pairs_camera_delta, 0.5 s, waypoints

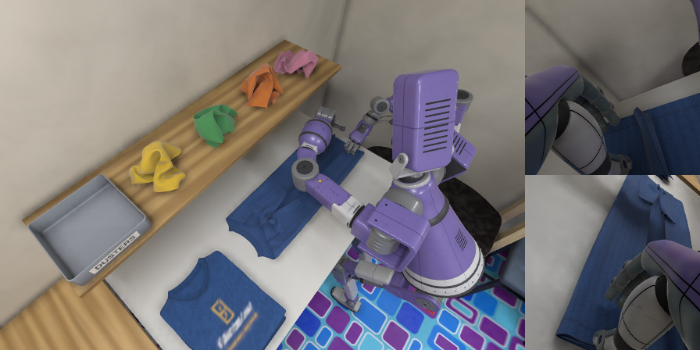R 434 -120 1297, 0 55 83, -72 58 -39, 36, tips 15 21 124, 21 72 125, 4 72 125, -13 73 122. L 310 -199 1326, 0 56 83, -42 75 -51, 36, tips 15 -21 125, 21 -72 126, 4 -72 125, -12 -73 122. Base. Camera 1826, 0 -56 -83

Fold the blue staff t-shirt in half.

R: position x=+0 y=+4 z=+6 rotation rx=+0.0 ry=+0.0 rz=+0.0 thumb thumb_x=+0 thumb_y=+0 thumb_z=+0 index index_x=+0 index_y=+0 index_z=+0 middle middle_x=+0 middle_y=+0 middle_z=+0 ring ring_x=+0 ring_y=+0 ring_z=+0 | L: position x=+12 y=+1 z=+30 rotation rx=+0.2 ry=+0.6 rz=+1.0 thumb thumb_x=+0 thumb_y=+0 thumb_z=+0
